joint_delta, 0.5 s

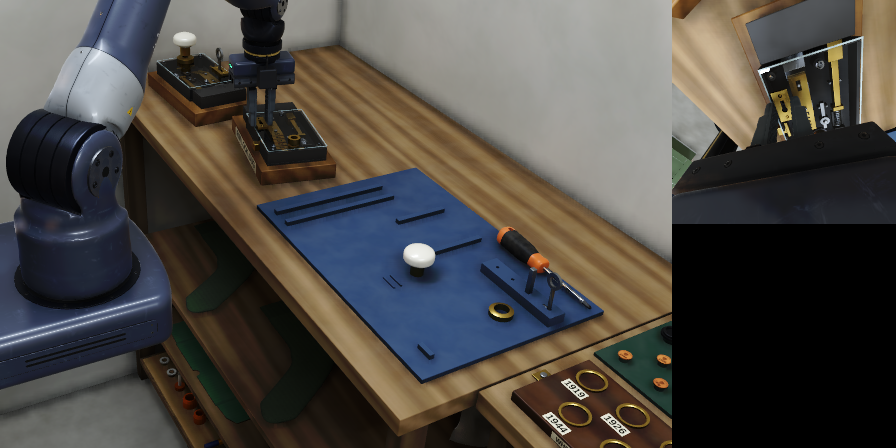R joints -37 50 70 0 60 -42, 489 327 72, 0 0 -100, 98 -19 0, 20. Torso joints 526. Base. Camera -147 -972 755, 45 72 -53, 87 -50 7

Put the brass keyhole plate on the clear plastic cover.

R499500500500501501515 B500500500
